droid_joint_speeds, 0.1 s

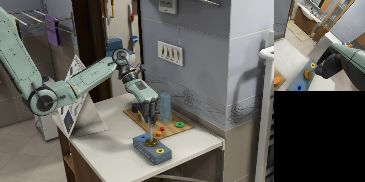R joints -6 10 97 -43 -101 76, 566 -91 153, 1 -9 -100, 16 -98 9, 4, tips 17 39 149, 22 70 151, 8 54 76, -13 51 67. Torso joints 838. Base. Camera 6 -1056 753, 43 81 -39, 87 -49 -7

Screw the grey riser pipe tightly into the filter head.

[0.26, -0.49, 0.56, 0.58, 1.06, -1.36, 0.91, 0.003, 0.010, 0.001, 0.000, 0.000, 0.000, 0.000, 0.010, 0.000, 0.000, -0.010, 0.030, 0.000, 0.000, 0.000, 0.00]
